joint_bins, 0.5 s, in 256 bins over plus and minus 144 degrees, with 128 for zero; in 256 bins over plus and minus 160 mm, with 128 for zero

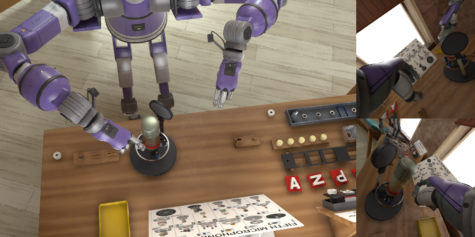R joints 131 46 -100 92 108 -50 -15, 575 -105 203, 3 4 -100, 54 84 5, 0, tips 33 78 95, 29 109 121, 5 40 64, -10 38 59. L joints 145 81 -104 132 74 -55 37, 472 229 243, 20 -8 -98, -91 35 -21, 34, tips 15 -22 124, 24 -71 126, 6 -72 125, -10 -40 66. Torso joints 401. Base. Camera 988 -22 1147, -45 10 -89, 17 99 3

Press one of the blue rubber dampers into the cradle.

121 107 133 96 138 106 87 0 128 128 128 128 128 128 128 128 128 128 128 128 128 128 128 128 128 128 129 93 128 128 128 128 128 128 128 128 128 128 128 128 128 128 128 128
